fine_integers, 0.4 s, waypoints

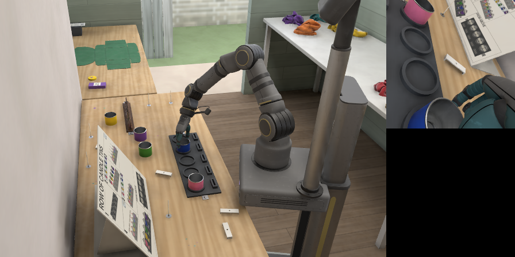R 416 -138 47, -1 0 -100, 44 90 -1, 34, tips 13 8 104, 13 71 105, 5 38 52. Base. Camera 240 1217 971, 8 -84 -53, -99 -10 1
41558,-13819,4716,-7156,-30494,82,3373,1256,798,10428,1311,7080,10526,528,3782,5241,0,0,0

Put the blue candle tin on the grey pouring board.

41556,-13802,4721,-7160,-30492,80,3482,1361,655,10480,1291,7191,10529,531,3784,5232,0,0,0
